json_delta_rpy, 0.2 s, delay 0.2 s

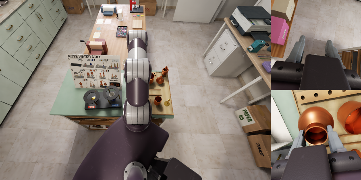R 318 -564 122, 0 0 -100, -83 -56 0, 53. L 355 391 245, 58 40 -71, 58 -82 1, 52. Base. Head -55 60. Camera -20 -58 877, 28 -41 -87, -82 -57 0

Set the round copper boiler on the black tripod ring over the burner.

{"right": {"position": {"x": 4.7, "y": 34.4, "z": 31.9}, "rotation": {"roll": -0.2, "pitch": 0.0, "yaw": 3.6}, "grip": 0.46}, "left": {"position": {"x": 0.0, "y": 0.5, "z": -0.2}}}
